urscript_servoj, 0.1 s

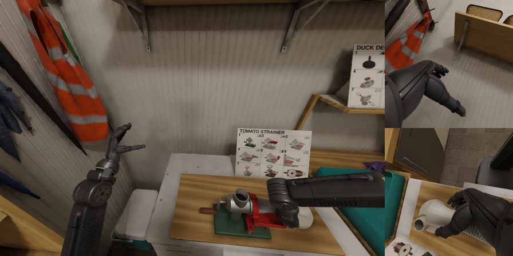R joints 111 52 -144 126 63 -81 -75, 405 -359 164, 60 -64 -49, -64 0 -77, 62, tips 12 1 105, 18 76 105, 3 77 105, -11 77 102, -23 77 91. L joints -1 14 13 133 35 -25 50, 508 242 400, 77 -63 0, -53 -64 -55, 81, tips 13 10 103, 18 -89 104, 3 -90 105, -11 -90 102, -24 -88 86. Torso joints 843. Base. Camera 142 6 683, 84 6 -54, 7 -100 0
servoj([1.9423, 0.9110, -2.5200, 2.1942, 1.1048, -1.4095, -1.3040]) # right
rq_move(58) # right
set_thumb([0.012, 0.001, 0.105]) # right
set_index([0.018, 0.076, 0.105]) # right
set_middle([0.003, 0.077, 0.105]) # right
set_ring([-0.011, 0.077, 0.102]) # right
set_little([-0.023, 0.077, 0.091]) # right
servoj([-0.0135, 0.2391, 0.2243, 2.3231, 0.6037, -0.4353, 0.8767]) # left
rq_move(0) # left
set_thumb([0.013, 0.010, 0.103]) # left
set_index([0.018, -0.089, 0.104]) # left
set_middle([0.003, -0.090, 0.105]) # left
set_ring([-0.011, -0.090, 0.102]) # left
set_little([-0.024, -0.088, 0.086]) # left
set_torso([0.843])
set_base([0.000, 0.000, 0.0000])

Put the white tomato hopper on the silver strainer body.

servoj([1.9627, 0.8897, -2.5330, 2.2311, 1.1196, -1.4156, -1.2633]) # right
rq_move(59) # right
set_thumb([0.012, 0.001, 0.104]) # right
set_middle([0.003, 0.076, 0.105]) # right
set_little([-0.023, 0.079, 0.091]) # right
servoj([-0.0164, 0.2403, 0.2239, 2.3219, 0.6053, -0.4310, 0.8757]) # left
set_torso([0.844])
set_base([0.000, 0.000, -0.0001])
